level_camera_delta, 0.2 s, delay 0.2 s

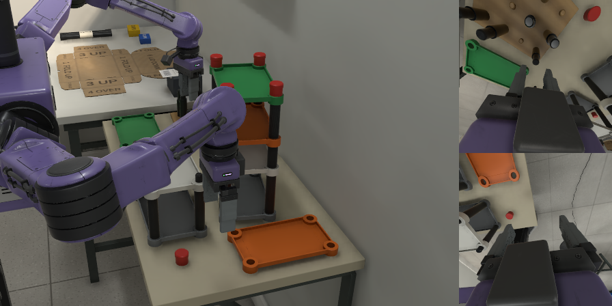R -14 600 855, 0 100 0, 32 0 -95, 94. L -119 656 1554, 0 100 0, 62 0 -78, 38. Base. Camera 821, 1 49 87, 100 -1 0

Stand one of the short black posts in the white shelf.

R500500500 L502536500500500500500 B500500500
